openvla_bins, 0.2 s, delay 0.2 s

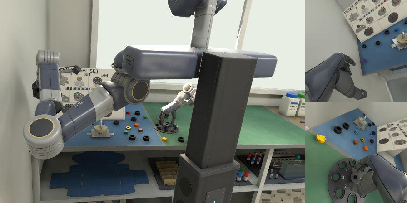R 80 132 1502, -11 94 31, -97 -4 -24, 27, tips 15 24 125, 24 66 126, 6 66 126, -10 40 66, -21 39 60. L -410 19 1042, -11 94 32, 47 33 -82, 54, tips 15 1 124, 15 -94 125, 6 -43 75, -10 -40 66, -21 -39 59. Base. Camera 613, 11 -94 -32

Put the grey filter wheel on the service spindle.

129 110 122 127 135 130 24 129 130 127 127 128 128 128 127 127 128 128 128 129 128 128 128 128 128 128 128 128 145 128 128 128 128 128 128 128 128 128 128 128 128 128 128 128 128 128 128
